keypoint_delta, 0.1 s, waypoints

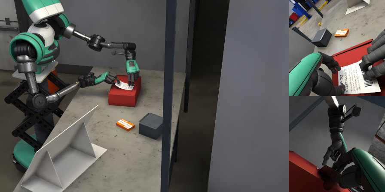R -165 1188 2114, 88 46 -14, 46 -89 -6, 0, tips 15 41 124, 24 53 125, 7 54 125, -10 42 60, -21 41 54. L -86 1178 2102, 0 100 -1, -18 1 98, 36, tips 15 -21 124, 23 -72 125, 6 -72 125, -10 -40 66, -21 -39 60. Base. Camera 2071, 0 52 85, 100 0 0

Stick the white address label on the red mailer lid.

R501499501t501502499i499498499m500499499r500500499l500500498 L499500500500500500500499500t500501500i500500500m500501500r500500501l500500500 B500500500
